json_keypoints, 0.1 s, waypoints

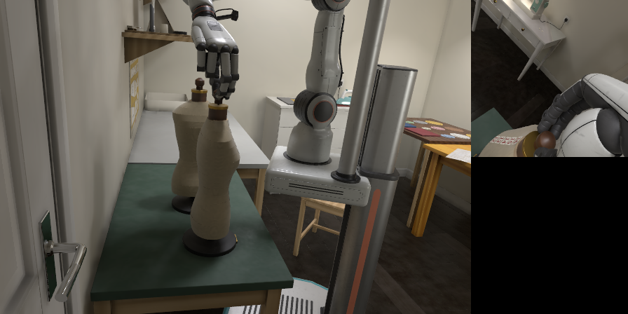R 325 283 472, -1 0 -100, -64 77 0, 21, tips 21 44 176, 34 85 177, 8 87 178, -15 61 79, -31 60 72. Base. Camera 86 1209 608, 18 -93 -32, -97 -22 8
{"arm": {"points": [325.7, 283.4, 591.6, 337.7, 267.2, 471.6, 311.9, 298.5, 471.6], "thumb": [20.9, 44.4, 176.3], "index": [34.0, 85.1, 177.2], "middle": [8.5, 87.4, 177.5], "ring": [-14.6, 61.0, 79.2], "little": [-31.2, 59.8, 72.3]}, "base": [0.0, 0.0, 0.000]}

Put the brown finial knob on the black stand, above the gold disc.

{"arm": {"points": [323.9, 282.0, 592.0, 326.4, 270.4, 471.9, 322.1, 295.0, 472.0], "thumb": [21.9, 64.2, 169.9], "index": [32.0, 76.6, 174.2], "middle": [8.4, 73.9, 171.6], "ring": [-14.2, 60.6, 79.5], "little": [-30.4, 59.4, 72.4]}, "base": [0.2, 0.3, 0.000]}
